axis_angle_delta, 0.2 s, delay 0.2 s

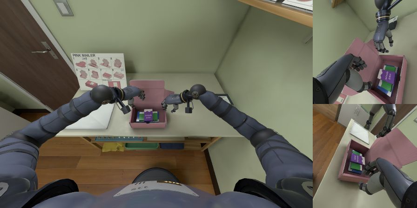R 499 -80 909, 3 6 -100, 34 94 6, 29, tips 15 26 124, 21 69 125, 4 71 125, -12 70 122, -27 72 109. L 492 101 997, 20 -9 -98, -72 66 -20, 48, tips 15 -15 125, 21 -78 125, 4 -78 125, -13 -79 122, -27 -81 109. Base. Head 0 52. Camera 125 0 1448, 62 0 -79, 0 -100 0

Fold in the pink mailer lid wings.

right position: -0.3 0.9 -0.6; rotation: -0.15 0.10 0.98 8.7; gripper: 3.0; thumb: -0.1 -0.2 0.1; index: 0.0 0.0 0.0; middle: 0.0 -0.2 0.0; ring: 0.0 0.0 0.0; little: 0.0 -0.1 0.0
left position: 0.0 1.7 3.9; rotation: -0.19 -0.16 0.97 17.6; gripper: 4.8; thumb: 0.0 0.0 0.0; index: 0.0 0.0 -0.1; ring: 0.0 0.0 0.0; little: 0.0 0.0 0.0
base: 0.0 0.0 0.0
head: -0.1 0.0
